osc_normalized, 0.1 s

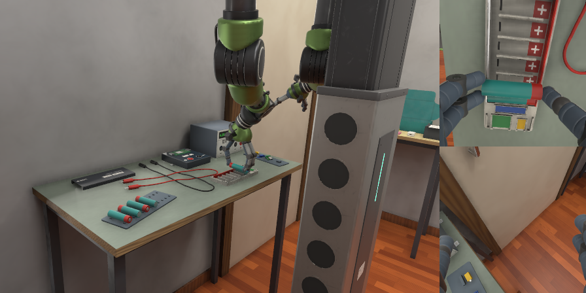R 339 -533 217, 58 -49 -65, -65 -76 0, 126, tips 0 -75 146, 12 74 147, -12 74 147. L 305 -137 47, 0 0 -100, 100 1 0, 60, tips 0 39 145, 12 -38 147, -12 -38 147. Base. Camera -324 736 404, 61 -75 -27, -76 -64 5

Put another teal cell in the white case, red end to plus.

[0.000, 0.000, 0.000, 0.000, 0.000, 0.000, -1.00, 0.000, 0.000, 0.000, 0.000, 0.000, 0.000, 0.000, 0.000, 0.000, 0.004, -0.007, -0.031, 0.002, 0.002, -0.014, 0.29, 0.000, 0.000, 0.000, 0.000, 0.000, 0.000, 0.000, 0.000, 0.000, 0.000, 0.000, 0.000]
